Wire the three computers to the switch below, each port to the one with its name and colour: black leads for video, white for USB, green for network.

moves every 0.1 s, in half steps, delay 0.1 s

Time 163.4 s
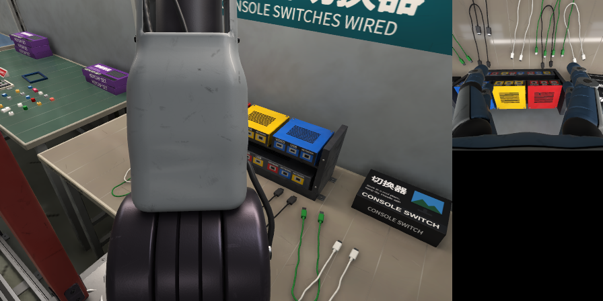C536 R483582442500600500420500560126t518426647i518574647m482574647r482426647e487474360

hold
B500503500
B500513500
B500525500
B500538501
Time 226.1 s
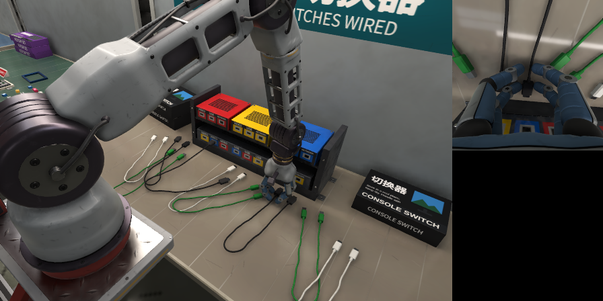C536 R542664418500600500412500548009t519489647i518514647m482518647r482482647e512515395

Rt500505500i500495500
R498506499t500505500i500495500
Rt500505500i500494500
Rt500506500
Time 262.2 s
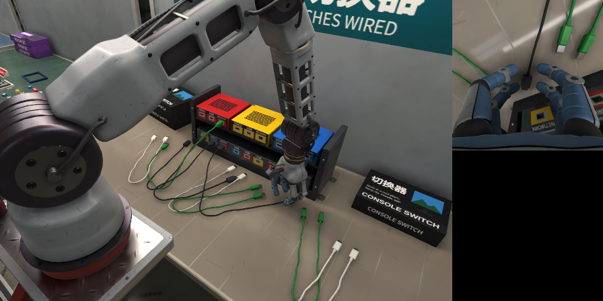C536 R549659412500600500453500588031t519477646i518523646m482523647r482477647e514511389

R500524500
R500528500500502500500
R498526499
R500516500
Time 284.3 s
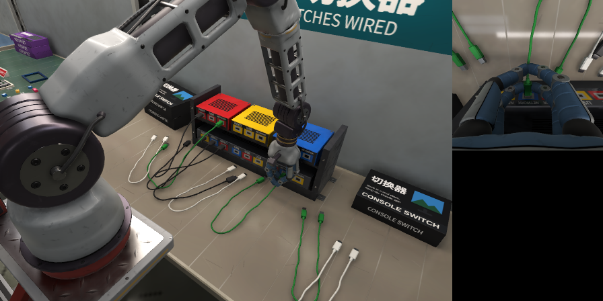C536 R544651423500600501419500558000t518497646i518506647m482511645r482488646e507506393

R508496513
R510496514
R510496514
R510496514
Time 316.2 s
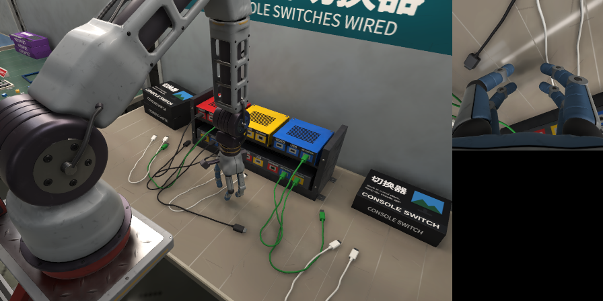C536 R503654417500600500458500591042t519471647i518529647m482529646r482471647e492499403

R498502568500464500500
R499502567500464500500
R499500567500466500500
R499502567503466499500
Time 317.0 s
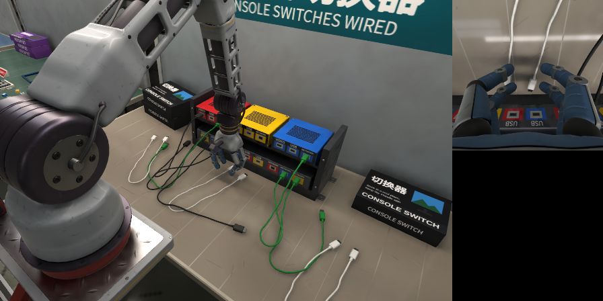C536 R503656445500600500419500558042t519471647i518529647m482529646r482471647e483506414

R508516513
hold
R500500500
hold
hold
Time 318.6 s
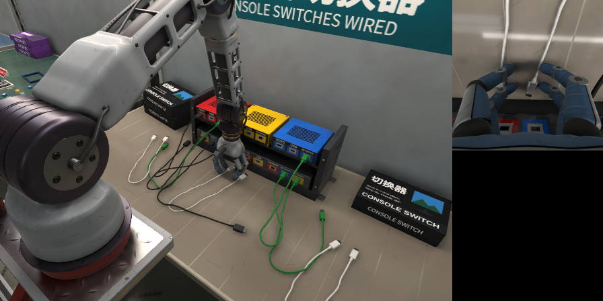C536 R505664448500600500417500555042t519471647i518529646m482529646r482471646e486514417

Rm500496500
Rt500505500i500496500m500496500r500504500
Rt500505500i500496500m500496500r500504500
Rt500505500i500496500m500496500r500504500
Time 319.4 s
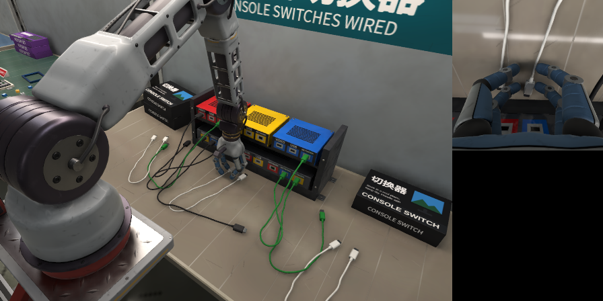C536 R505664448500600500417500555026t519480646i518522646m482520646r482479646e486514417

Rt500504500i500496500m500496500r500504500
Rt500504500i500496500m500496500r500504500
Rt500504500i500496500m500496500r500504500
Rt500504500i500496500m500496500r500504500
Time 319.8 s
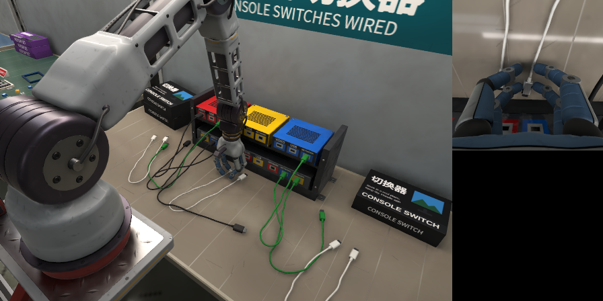C536 R505664448500600500417500555016t519485646i518518646m482516646r482483646e486514417

Rt500504500i500496500m500501500r500499500
Rt500504500i500496500m500501500
Rt500504500i500496500
Rt500504500i500496500
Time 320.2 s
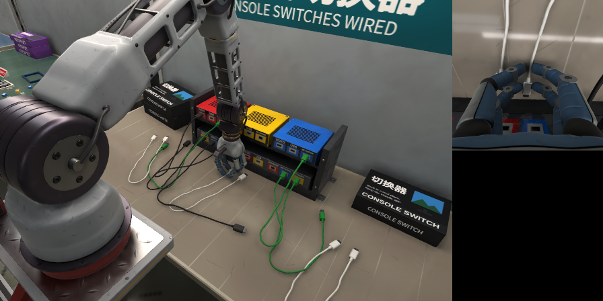C536 R505664448500600500417500555009t519490646i518514646m482516646r482483646e486514417

Rt500504500i500496500
Rt500504500i500496500
Rt500504500i500496500
Rt500504500i500495500
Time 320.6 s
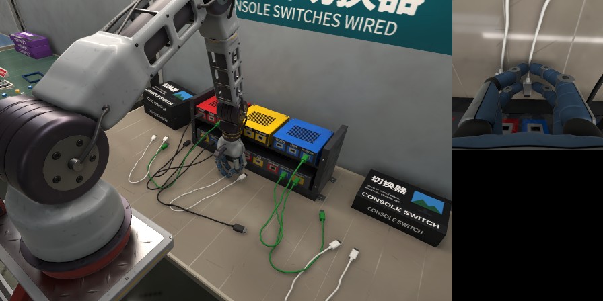C536 R505664448500600500417500555000t519494647i518511647m482516646r482483646e486514417

Rt500505500
Ri500494499
Ri500493499
Ri500492499
Rt500503499i500495499
Rt500519490i500475486m500478490r500522491
Rt500533477i500457467m500458473r500542474
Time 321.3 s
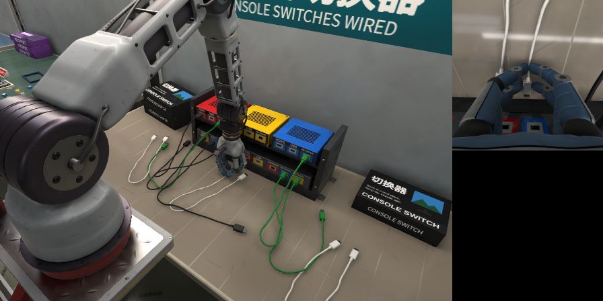C536 R505664448500600500417500555000t519495648i518510648m482516646r482483646e486514417

R501506498t500541464i500447447m500449456r500551457
Rt500541465i500448449m500450458r500549459
Rt500538467m500451458r500549459
hold
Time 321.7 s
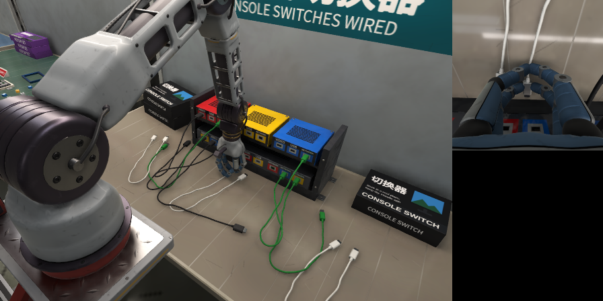C536 R505664448500600500417500555000t519499646i518508647m482512645r482486645e486514417

hold
R494488491
R488470485
R488444485
R490424489
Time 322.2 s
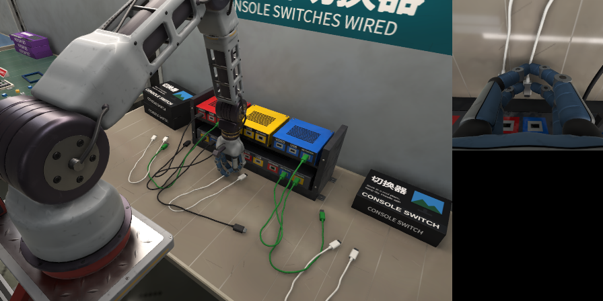C536 R504661446500600500417500555000t519499646i518508647m482512645r482486645e485511416

R494406494
R498396499
R502392501
R500406507
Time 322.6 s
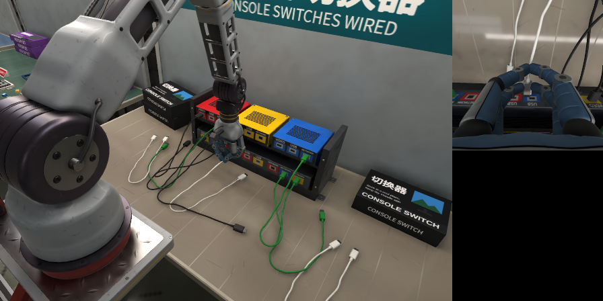C536 R502642445500600500417500555000t519499646i518508647m482512645r482486645e480495408

R499466523499500497500
R499532538499502494500
R501578527
R500588507
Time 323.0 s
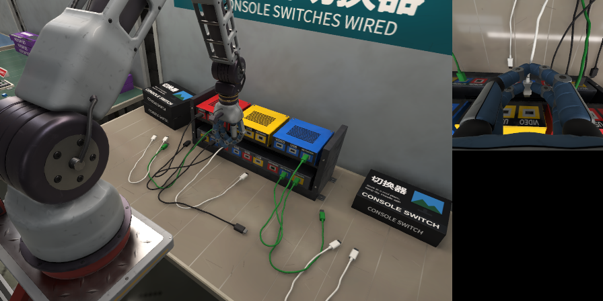C536 R502634449502600500417502556000t519499646i518508647m482512645r482486645e476491407

R500574500
R500550500
R500524500
hold
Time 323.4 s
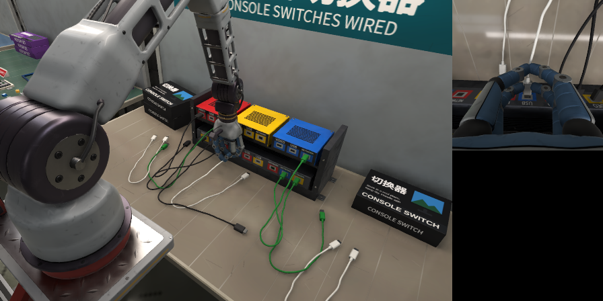C536 R503649450502600500417502556000t519499646i518508647m482512645r482486645e480502414

hold
hold
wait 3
R502500504500498500500
R504502508
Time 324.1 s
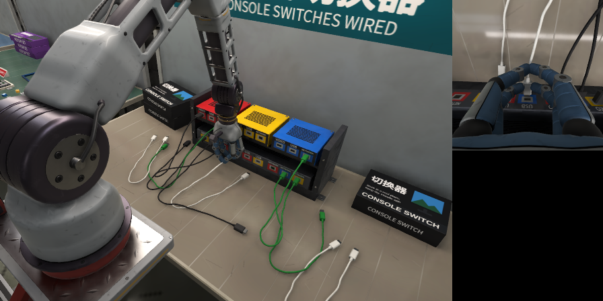C536 R502650450503600500417502556000t519499646i518508647m482512645r482486645e480503414

R506502509
R506500506
R506500506
R503500507
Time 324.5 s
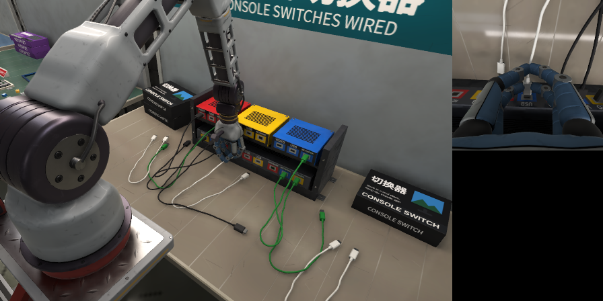C536 R504650452503600500417502555000t519499646i518508647m482512645r482486645e480504414

R503500507
R506500506
hold
hold
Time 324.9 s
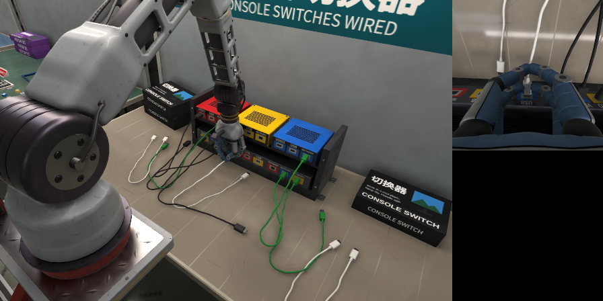C536 R504650452502600500417502555000t519499646i518508647m482512645r482486645e480504415

R502500504
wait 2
R506498506
R506498509
R508498510
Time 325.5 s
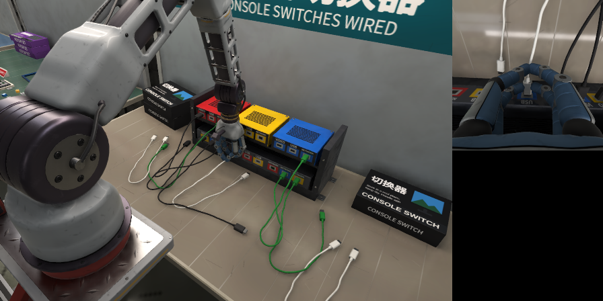C536 R504650453502600500417502555000t519499646i518508647m482512645r482486645e480504415

R508498513
R510498514
R511498517
R512498515
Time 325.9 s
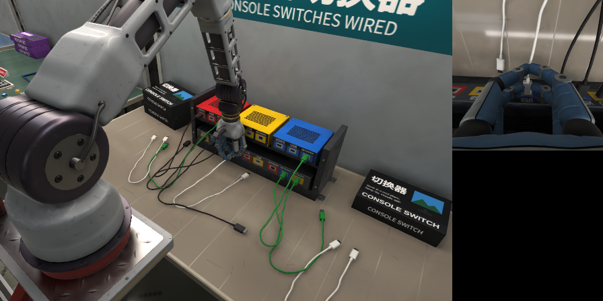C536 R505650454502600499417502555000t519499646i518508647m482512645r482486645e481505415

R512496515
hold
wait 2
R504496508t500534472i500452457m500454464r500546465
R502496501t500515488i500471480m500472484r500529484
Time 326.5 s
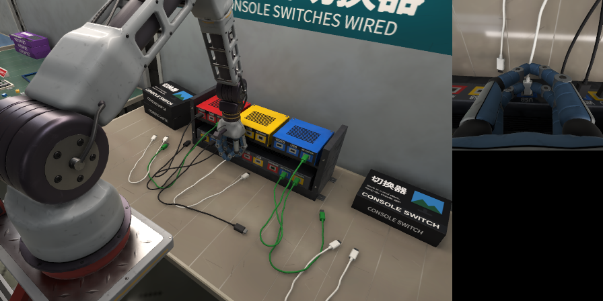C536 R505650454502600499417502555000t519499646i518508647m482512645r482487645e481505415

R500496500t500490499i500501497m500498499r500503499
Rt500481501i500513500m500508502r500493502
Rt500479502i500516501m500509501r500492501
Rt500488501i500513502m500509501r500492501
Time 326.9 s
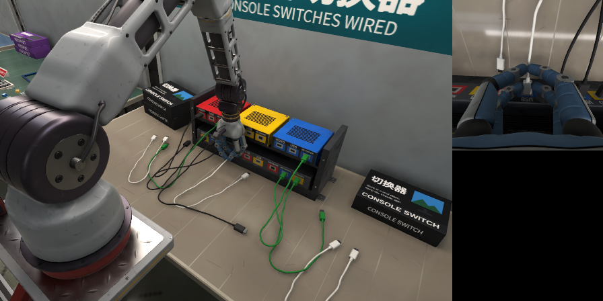C536 R505650454502600500417502555004t519490645i518509645m482515646r482484646e481504415

Rt500497500i500505501m500504500r500497500
Rm500501500
Rm500499500r500501500
Ri500499500
R498498499t500502500i500498500m500498500r500501500
R494484491t500503499i500495499m500495499r500504499
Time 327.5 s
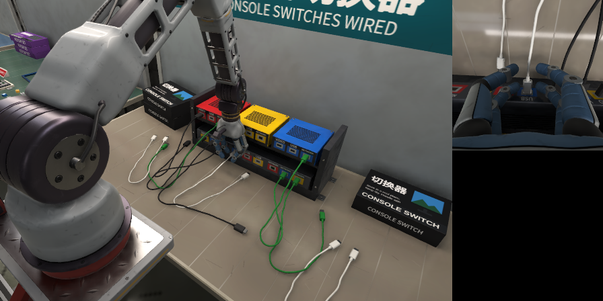C536 R505650454503600500417502555027t519478647i518522647m482522647r482478647e480504415

R488464482t500510497i500485495m500486495r500515495
R484434480t499500500i500501500m500500501r500501500
R483412482t500497501i500505501m500504501
R477402487500498500500
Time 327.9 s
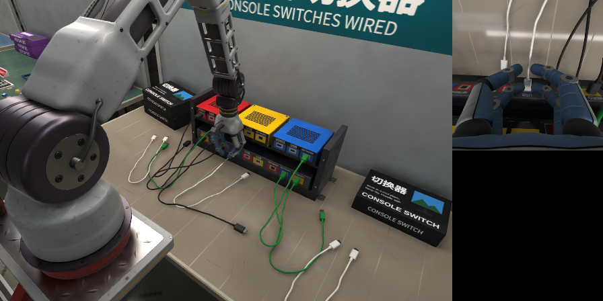C536 R503642451503600500417502555012t519485645i518513644m482513644r482487644e478497411

R464406496i500503501
R439430513499494502500
R417462532499490502500
R407488547499490502500
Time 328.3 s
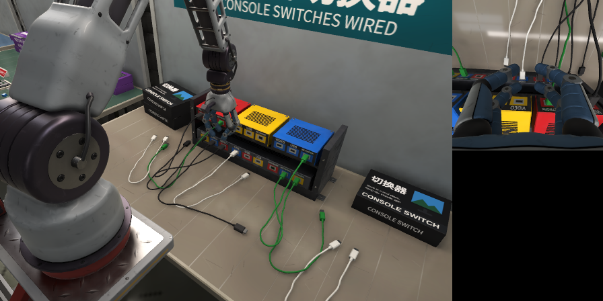C536 R494622450503600501415502553024t519480646i518520646m482520646r482481646e468482402

R405502550499490502500
R404508552501490503500
R402508551501488503500
R405508550499488502500
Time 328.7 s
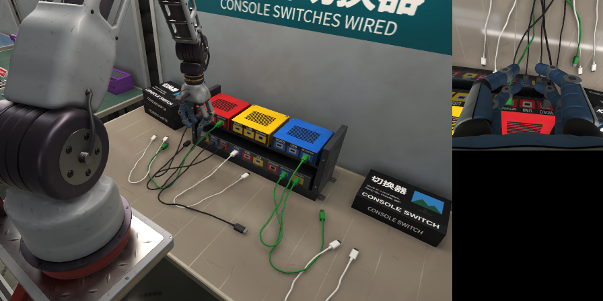C536 R474621461502600500411502546024t519480646i518520647m482520646r482481646e456483407

R405510550499490502500
R404510552501490503500
R405514550501490503500
R415532545502490501500
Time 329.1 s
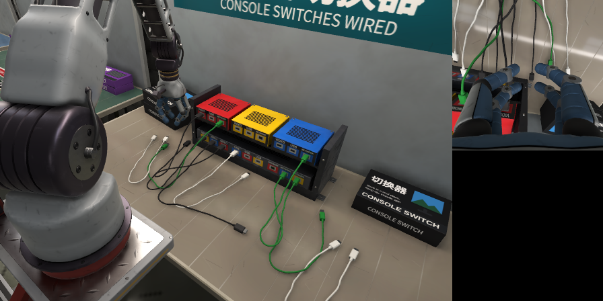C536 R453623472501600500408501539024t519480646i518520647m482520646r482481646e444487414

R427558538502492501500
R453584524501494503500
R479600510
R496602502
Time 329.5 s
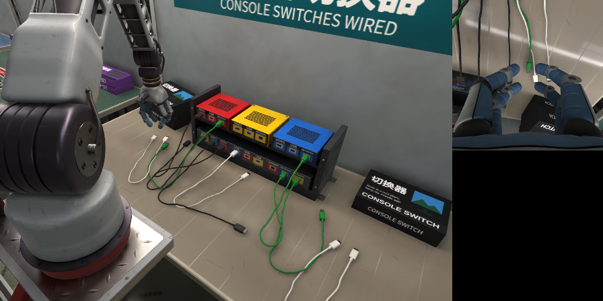C536 R438633480500600500406500534024t519480646i518520647m482520646r482481646e436498423

R499596502
R500574500
R500548500
R501522498
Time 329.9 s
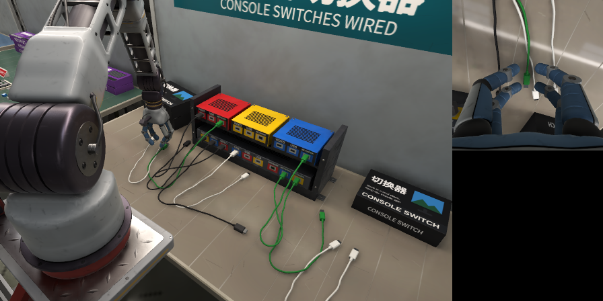C536 R436655481499600500406500533024t519480646i518520647m482520646r482481646e436513431

hold
R500500500
R500500500
hold
hold
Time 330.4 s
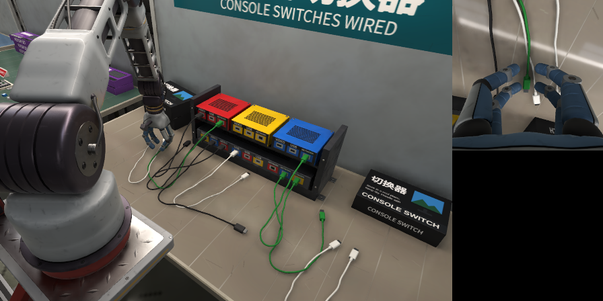C536 R437658481499600500406499533024t519480646i518520647m482520646r482481646e436515432

R502512501500504500500i500499500
R503522502500508500500t500507498i500489497m500490497r500510497
R510522499500506500500t500501500i500499500m500500501r500501500
R515514495t500505499i500493498m500494498r500507498
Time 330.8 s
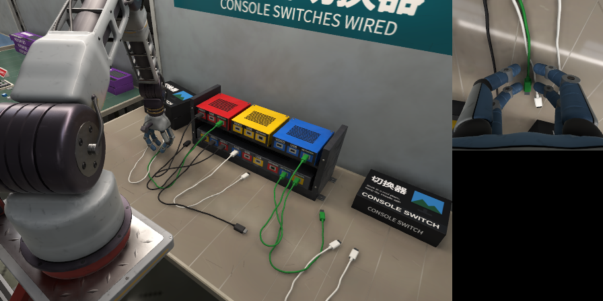C536 R437661481499600500407499536020t519482646i518517646m482518646r482483646e436517433

R515514495t500498501i500504501m500503501r500496501
R511516498m500503501r500496501
R506510499m500504502
R501504498m500501501r500498501
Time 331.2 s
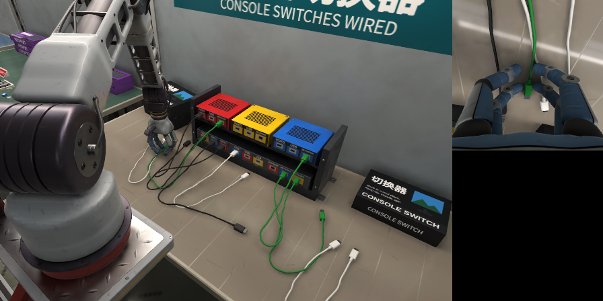C536 R440664480499600500407499537019t519482646i518517645m482518646r482483646e438519434

Ri500502501
hold
Ri500502502
Ri500503502
hold
R500504500499502497500
hold
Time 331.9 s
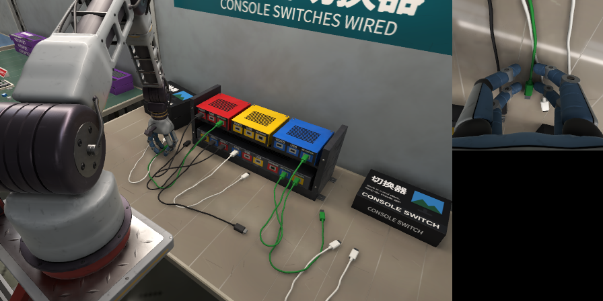C536 R440664480499600500407499537019t519482646i518517646m482518647r482481647e438519434

Ri500503502
Ri500504502m500491500r500509500
R500504500m500478490r500522490
Rm500478490r500522490
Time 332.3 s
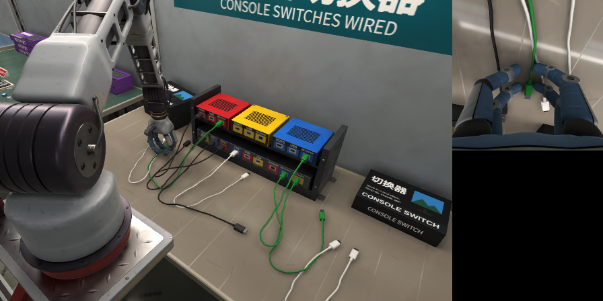C536 R440664480500600500407500537019t519482646i518517646m482517647r482483647e438519434

Rm500478489r500522489
Rm500478489r500521489
hold
hold
